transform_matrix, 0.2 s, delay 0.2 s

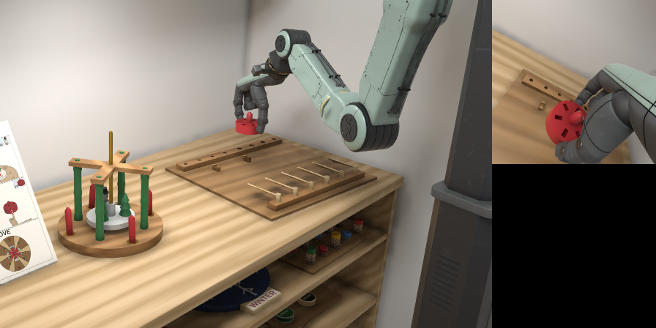R 624 -133 168, 0 -1 -100, 99 -14 0, 44, tips 18 13 148, 19 97 150, 8 54 75, -14 52 67. Base. Camera -594 1101 726, 66 -66 -36, -69 -72 7
matrix: 0.137 0.991 0.003 0.624 0.991 -0.137 -0.008 -0.133 -0.008 0.004 -1.000 0.168; gripper: 0.044; thumb: 0.018 0.013 0.148; index: 0.019 0.097 0.150; middle: 0.008 0.054 0.075; ring: -0.014 0.052 0.067
base: 0.000 0.000 0.000

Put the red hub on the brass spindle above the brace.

matrix: -0.078 0.997 0.007 0.619 0.997 0.078 -0.004 -0.023 -0.004 0.006 -1.000 0.199; gripper: 0.028; thumb: 0.019 0.034 0.147; index: 0.021 0.077 0.148
